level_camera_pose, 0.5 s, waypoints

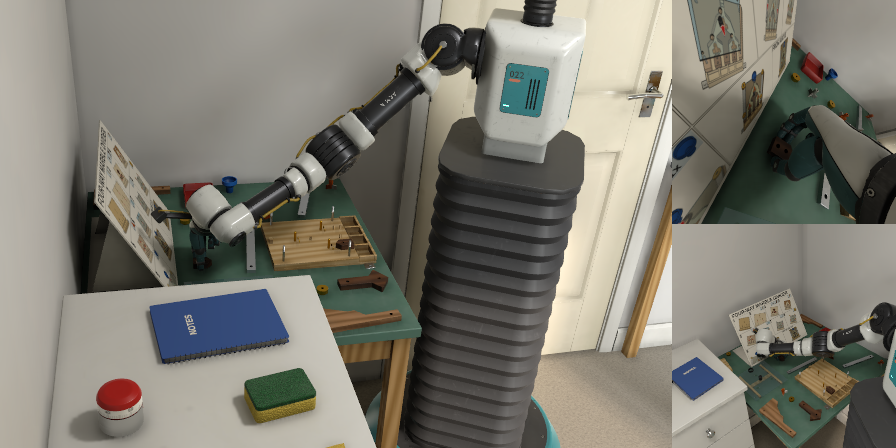R -257 962 1515, 0 100 0, -20 0 98, 29, tips 15 24 124, 24 70 125, 6 68 125, -10 40 66, -22 39 60. Base. Camera 978, 3 49 87, 100 -6 0
R436741629500600500480500598029t500500500i500500500m500500500r500500500l500500500 B500500500

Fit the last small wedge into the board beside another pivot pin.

R436741629500600500480500598011t500504500i500495500m500496499r500501500l501500499
